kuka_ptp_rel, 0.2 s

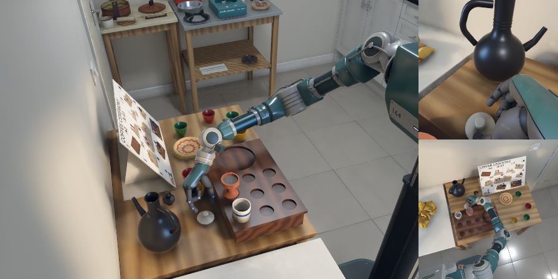R joints 32 36 -33 65 86 -49 -11, 617 -186 908, -12 55 -83, 98 22 0, 28, tips 15 17 124, 15 77 125, 6 44 75, -10 40 66, -22 39 60. Torso joints 849. Base. Camera 775 615 1836, -19 -76 -63, -96 28 -6

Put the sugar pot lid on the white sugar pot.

PTP_REL {A1 0.04, A2 -0.96, A3 0.02, A4 -1.58, A5 0.13, A6 0.38, A7 -1.32}
GRIP(23.9)
SET_thumb({thumb_x 0.1, thumb_y 5.2, thumb_z 0.0})
SET_index({index_x 0.0, index_y -5.1, index_z 0.0})
